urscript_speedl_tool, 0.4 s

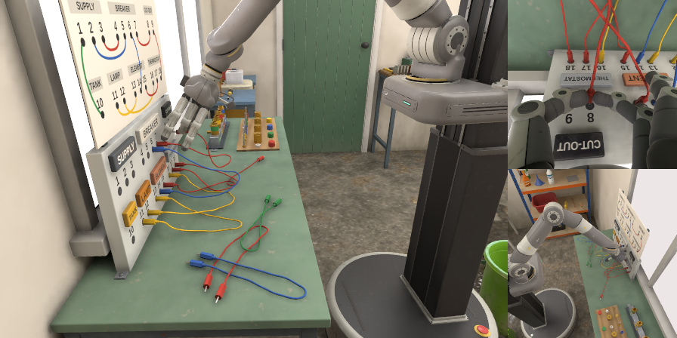R -224 301 953, -52 85 -8, 2 -9 -100, 6, tips 0 -18 159, 30 91 178, 0 11 161, -30 90 178. Camera 479, -2 41 91, 100 4 0

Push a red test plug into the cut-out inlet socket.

speedl(in_tool([-0.008, -0.001, 0.004, -0.03, 0.01, -0.06]), a=5)
rq_move(255)
set_thumb([0.000, 0.000, 0.000])
set_index([0.000, 0.005, -0.001])
set_middle([0.000, 0.000, 0.000])
set_ring([0.000, 0.003, -0.001])
